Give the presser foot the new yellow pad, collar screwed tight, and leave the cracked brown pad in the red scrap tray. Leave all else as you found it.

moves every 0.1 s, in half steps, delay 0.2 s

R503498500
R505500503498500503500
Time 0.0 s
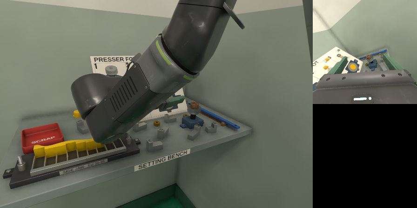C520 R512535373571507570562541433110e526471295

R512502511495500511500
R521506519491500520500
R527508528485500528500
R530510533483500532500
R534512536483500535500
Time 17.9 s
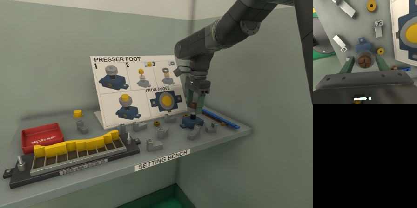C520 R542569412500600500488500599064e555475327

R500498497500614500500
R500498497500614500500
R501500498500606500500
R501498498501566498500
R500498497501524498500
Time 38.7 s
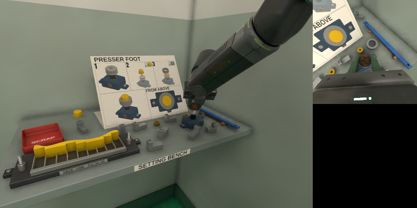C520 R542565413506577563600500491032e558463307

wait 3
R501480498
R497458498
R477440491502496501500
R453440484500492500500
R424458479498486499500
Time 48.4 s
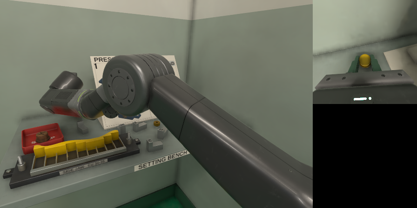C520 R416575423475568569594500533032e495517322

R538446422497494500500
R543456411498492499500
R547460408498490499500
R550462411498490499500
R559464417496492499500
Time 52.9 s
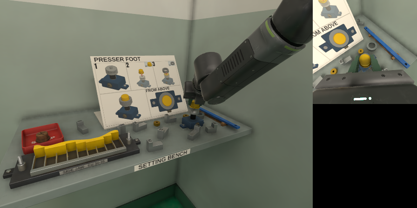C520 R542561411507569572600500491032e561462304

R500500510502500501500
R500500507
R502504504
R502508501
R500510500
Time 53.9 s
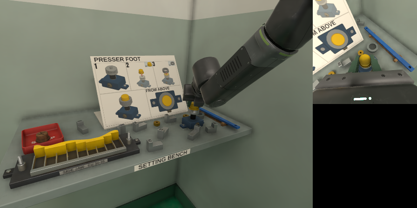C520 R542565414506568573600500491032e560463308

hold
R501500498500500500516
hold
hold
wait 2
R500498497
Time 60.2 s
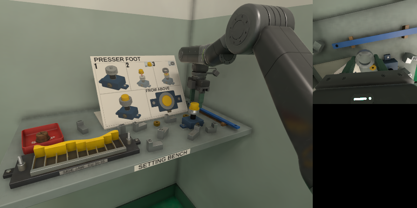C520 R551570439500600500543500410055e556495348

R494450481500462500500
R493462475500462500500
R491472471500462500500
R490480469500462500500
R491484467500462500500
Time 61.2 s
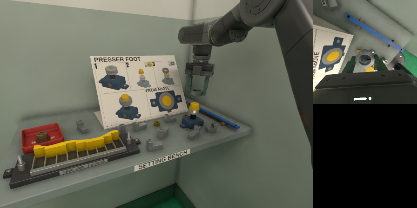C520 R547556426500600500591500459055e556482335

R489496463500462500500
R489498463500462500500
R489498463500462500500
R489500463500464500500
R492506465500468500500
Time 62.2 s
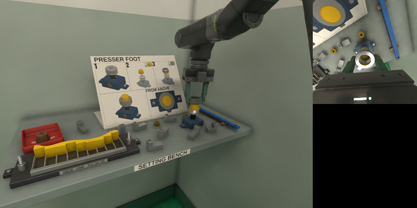C520 R542560412500600500599500512055e555473324

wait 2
R501502498
R500508497
R500510497
R500510497502498501500
R501508498
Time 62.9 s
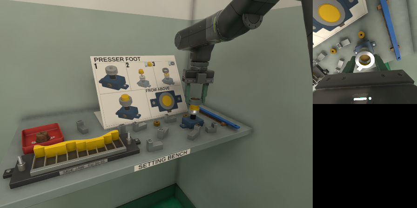C520 R542562412500600500599500512055e555474325

R501508498
R500510497
R500510497
R500508497
R501508498
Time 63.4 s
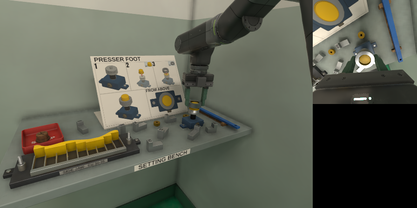C520 R542565412500600500599500513055e555474325

R501510498
R501510498
R500506497
R500502497
R500500497499500502500
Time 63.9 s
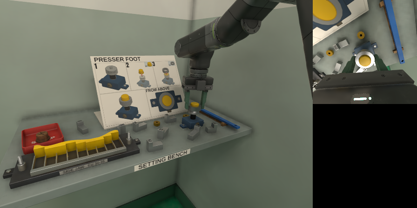C520 R542568412500600500599500513055e555475326

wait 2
R500500497500544500500
R500500497500586500500
R501502498500604500500
R501502498500606500500
R501502498500606500500
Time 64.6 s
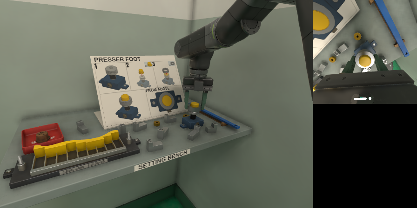C520 R542568412500600500593500464055e555475326

R501502498500606500500
R501502498500606500500
R501502498500608500500
R501502498500608500500
R501502498500606500500
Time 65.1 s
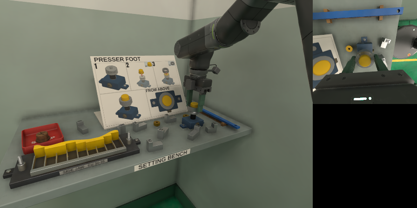C520 R542568412500600500532500405055e555475326

R501502498500606500500
R501502498500606500500
R501502498500606500500
R501502498500606500500
R501502498500606500500
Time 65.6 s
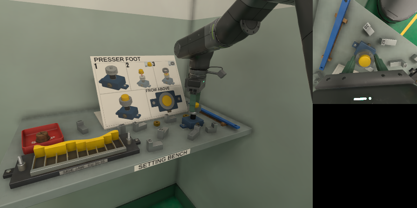C520 R542568412500600500431500427055e555475326

R501502498500606500500
R501502498500606500500
R501502498500606500500
R501502498500606500500
R500502497500606500500
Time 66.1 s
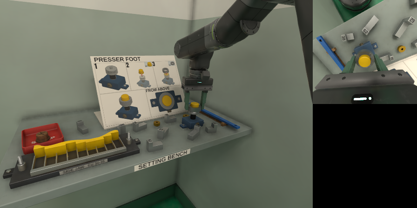C520 R542568412500600500400500506055e555475327

R500502497500606500500
R500502497500606500500
R500502497500606500500
R500502497500606500500
R500502497500608500500
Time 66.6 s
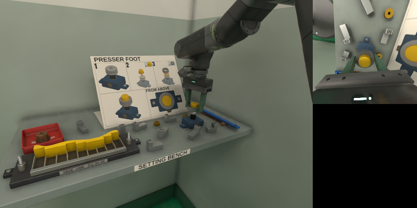C520 R542568412500600500449500586055e555475327

R500502497500608500500
R500502497500606500500
R500502497500606500500
R500502497500606500500
R500502497499598502510
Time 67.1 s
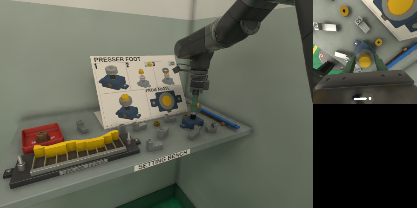C520 R542568412500600500543500590055e555475326

R500502497499562502509
R500502497500524500500
hold
hold
R501498498
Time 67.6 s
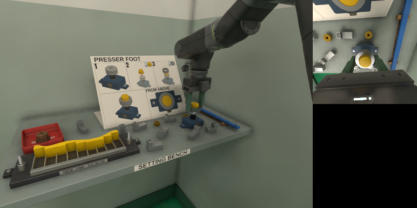C520 R542569412500600500585500552064e555475326

R501498498500492500500
R501498498500454500500
R500498497500412500500
R500498497500390500500
R500498497500386500500
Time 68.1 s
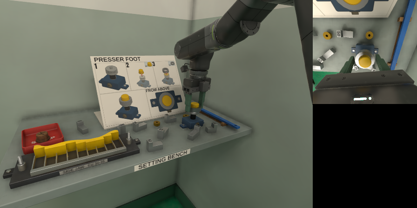C520 R542569412500600500571500570064e555475327

R501498498500386500500
R501498498500388500500
R501498498500388500500
R500498497500386500500
R500498497500386500500
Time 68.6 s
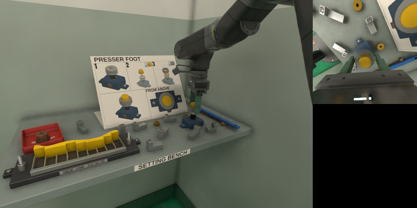C520 R542569412500600500476500597064e555475327

R500498497500386500500
R501498498500386500500
R501498498500386500500
R501498498500388500500
R500498497500388500500
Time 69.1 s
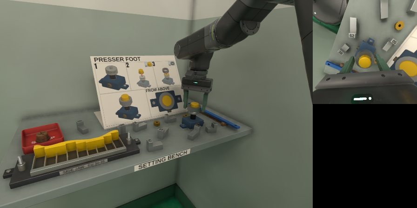C520 R542569412500600500404500527064e555475326

R500498497500386500500
R498498499500386500500
R500498500500386500500
R501498498500388500500
R500498497500388500500
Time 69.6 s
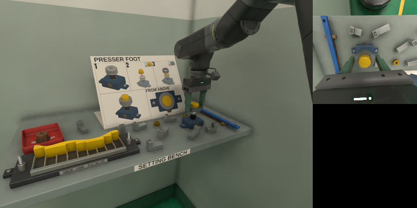C520 R542569412500600500428500430064e555475327

R500498497500386500500
R500498497502386501500
R501498498502386501500
R501498498500386500500
R500498497500388500500
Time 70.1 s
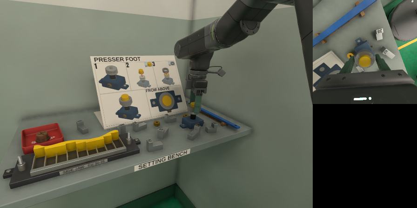C520 R542569412500600500524500403064e555475326

R500498497502388501500
R500498497502386501500
R501498498501386498500
R501498498501394498500
R500498497500434500500
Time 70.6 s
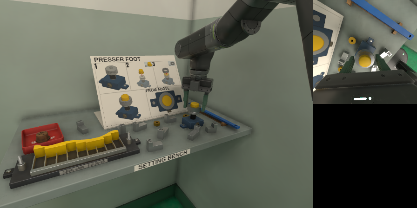C520 R542568412500600500598500482064e555475326

R500498497499476502500
R500500497500496500500
R501500498500500500460
R501498498500500500460
R501498498502500501460
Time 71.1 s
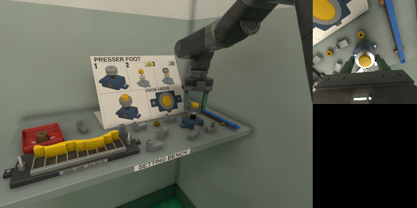C520 R542569411500600500599500512064e555475327

R498498499502500501460
R501498498500500500490
R501498498500500500490
R501498498500500500490
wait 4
R500498497500544500500
R500498497500588500500
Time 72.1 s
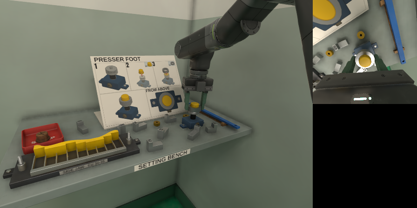C520 R542569411499600500599501512055e555475326

R501498498500604500500
R501498498500606500500
R501498498500606500500
R501498498500606500500
R501498498500606500500
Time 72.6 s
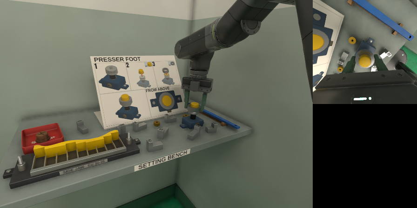C520 R542569412499600500578501437055e555475326

R501498498500606500500
R501498498500606500500
R501498498500606500500
R501498498500606500500
R501498498500606500500
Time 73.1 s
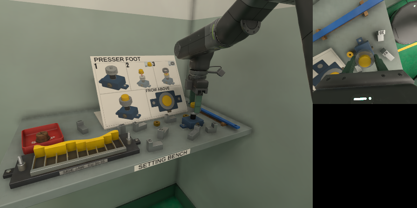C520 R542569412500600501482501402055e555475326

R501498498500606500500
R501498498500606500500
R501498498500606500500
R501498498500606500500
R501498498500606500500
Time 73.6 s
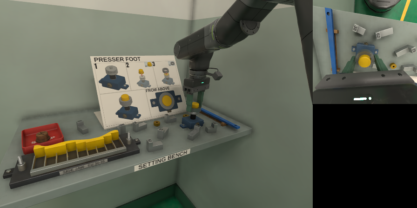C520 R542569412501600500409501459055e555475326

R501498498500606500500
R501498498500606500500
R501498498500606500500
R500498497500606500500
R500498497500606500500
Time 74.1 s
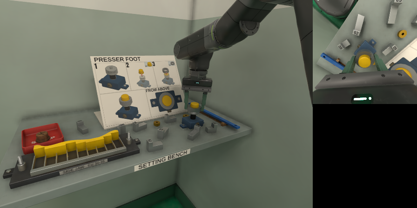C520 R542569412501600500410501544055e555475327

R500498497500606500500
R500498497500606500500
R500498497500606500500
R500498497500606500500
R500498497500606500500
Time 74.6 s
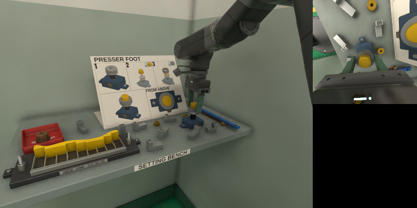C520 R542569412500600499496501600055e555475327

R500498497500606500500
R500498497500606500500
R500498497500598500510
R500498497500562500509
R501498498500524500500
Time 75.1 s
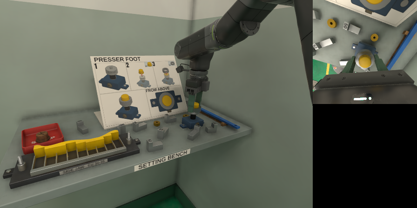C520 R542569412500600500574501567055e555475327

hold
R501500498500492500500
R500500497500452500500
R500498497500412500500
R500498497500392500500
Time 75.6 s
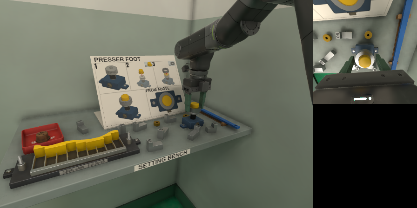C520 R542569412500600499582501557065e555475327

R500498497500386500500
R501498498500386500500
R501498498502386501500
R501498498502386501500
R500498497500386500500
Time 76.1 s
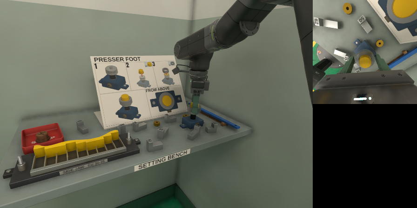C520 R542569412500600499496501600064e555475327

R500498497500388500500
R498498499500388500500
R501498498500386500500
R501500498500386500500
R501500498500388500500
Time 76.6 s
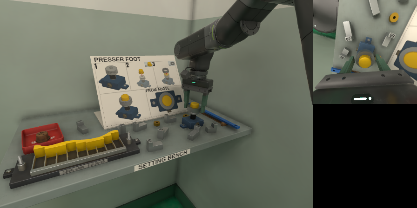C520 R542569412500600500412500547064e555475327

R500498497500388500500
R500498497500386500500
R500498497500386500500
R500498497500386500500
R500498497500386500500
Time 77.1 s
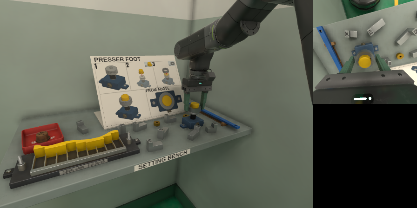C520 R542569412500600500415500447064e555475327

R501498498502386501500
R500498500502388501500
R501498498501388498500
R500498497501386498500
R500498497500386500500
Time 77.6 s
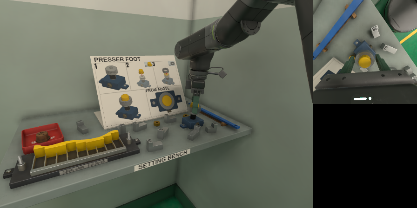C520 R542569412500600500502500400064e555475327

R500498497500386500500
R500498497500386500500
R500498497500388500500
R501498498502388501500
R501500498502394501500
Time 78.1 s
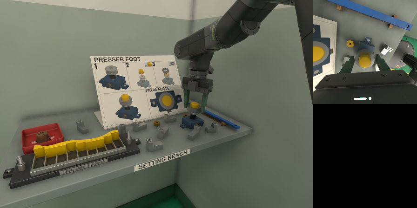C520 R542569411500600500588500452064e555475326

R501498498500432500500
hold
R500498497500496500500
R500498497500500500460
R500498497500500500460
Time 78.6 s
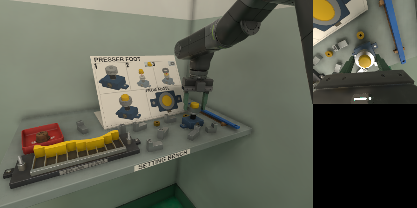C520 R542569412500600500599500511064e555475327

R498498499500500500460
hold
R501498498500500500460
R501500498500500500490
R501500498500502500490
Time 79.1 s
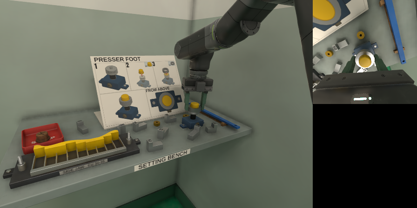C520 R542569412500600500599500512055e555475327

R500500497500502500490
hold
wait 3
R501500498500546500500
R501500498500592500500
R501500498500612500500
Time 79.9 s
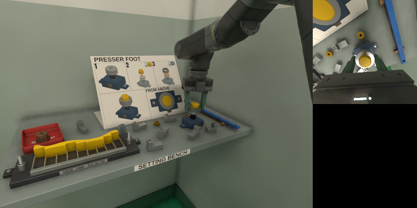C520 R542569412500600500600500499055e555475327

R501500498500612500500
R501500498500614500500
R501500498500614500500
R501500498500614500500
R501500498500612500500
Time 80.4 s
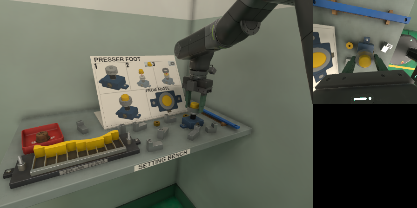C520 R542569412500600500541500409055e555475327

R501500498500612500500
R501500498500614500500
R501500498500614500500
R501500498500614500500
R501500498500614500500
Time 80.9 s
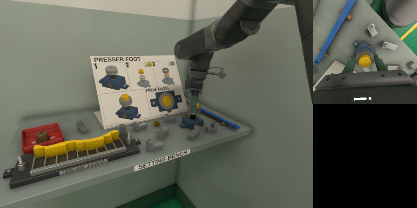C520 R542569412500600500450500413055e555475326

R501500498500612500500
R501500498500612500500
R501500498500614500500
R501500498500614500500
R501500498500614500500
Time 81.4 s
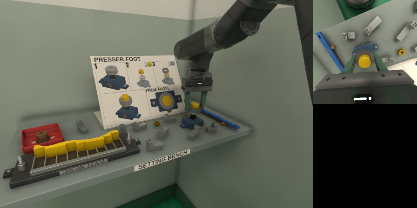C520 R542569412500600500400500499055e555475327

R500500497500614500500
R500500497500614500500
R500500497500612500500
R500500497500612500500
R500500497500614500500
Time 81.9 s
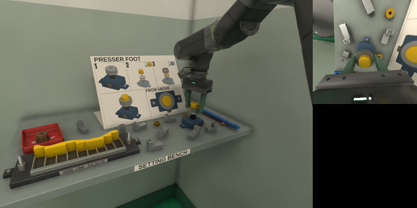C520 R542569412500600500449500586055e555475327

R500500497500614500500
R500500497500614500500
R500500497500612500500
R500500497500612500500
R500500497500606500510
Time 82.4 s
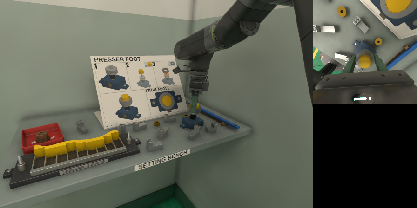C520 R542569412500600500548500588055e555475327

R500500497500568500509
R500500497500526500500
hold
hold
hold
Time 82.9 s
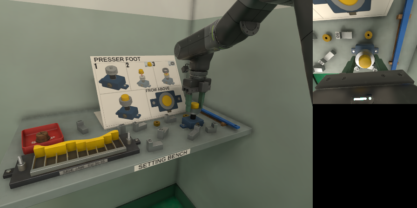C520 R542570411500600500585500553064e555475327

R501498498500492500500
R501498498500454500500
R501498498500412500500
R501498498502392501500
R500498497502388501500
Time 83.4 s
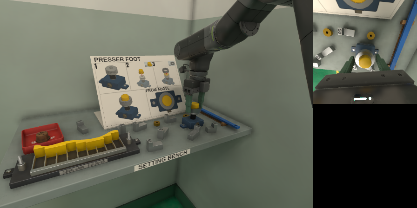C520 R542570411500600499563500577064e555475327

R500498497500388500500
R500498497500386500500
R501498498500386500500
R501498498500388500500
R501498498500388500500
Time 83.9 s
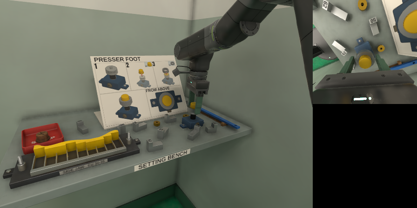C520 R542569411500600500466500594064e555475327

R500498497500396500500
R500498497500434500500
R500498497500474500500
hold
R501498498500500500460
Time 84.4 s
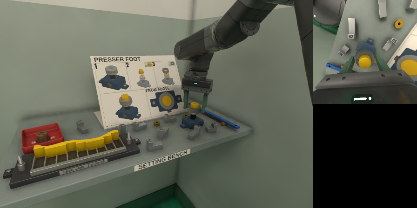C520 R542569411500600500412500548064e555475327

R501498498500502500460
R500498500500502500460
R500498497500500500460
R501498498500500500490
R501498498500500500490
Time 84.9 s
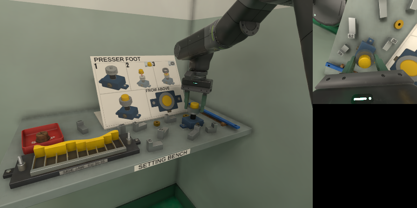C520 R542569412500600500413500549055e555475327

R501498498500500500490
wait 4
R501498498500538500500
R501500498500576500500
R501500498500594500500
R501500498500594500500
R500500497500594500500
R500500497498594499500
